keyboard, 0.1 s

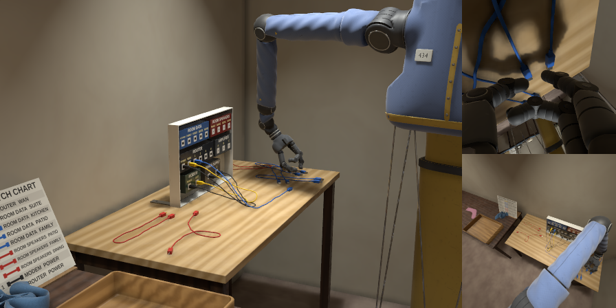R 329 708 2695, 60 77 -22, 74 -43 51, 0, tips 0 -28 170, 15 13 178, -15 -25 119. Base. Camera 1573, 0 23 97, 100 0 0

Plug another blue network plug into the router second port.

> a3 f4 s1
